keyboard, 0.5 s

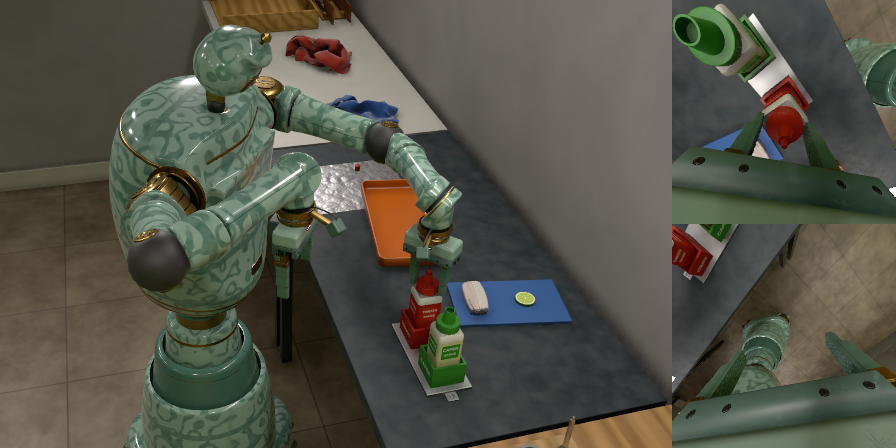R -43 928 1165, 0 100 0, -31 0 -95, 110. L 230 1059 1305, 1 100 -1, -82 1 57, 55. Base. Camera 2053, 2 57 82, 100 -4 0

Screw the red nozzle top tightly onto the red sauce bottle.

L> q58
